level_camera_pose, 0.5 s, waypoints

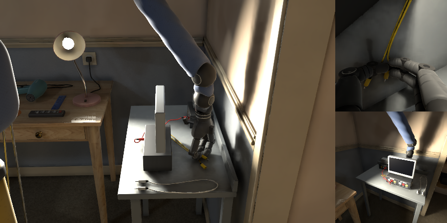R 138 782 1119, 1 100 2, 59 -2 81, 0, tips 0 -17 157, 15 3 158, -15 5 161. Base. Camera 787, 0 46 89, 100 0 0
R534696530501600502559498581000t500500500i500500500m500500500 B500500500

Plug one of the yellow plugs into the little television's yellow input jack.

R534688530501600502559498581000t500503500i500499501m500495498
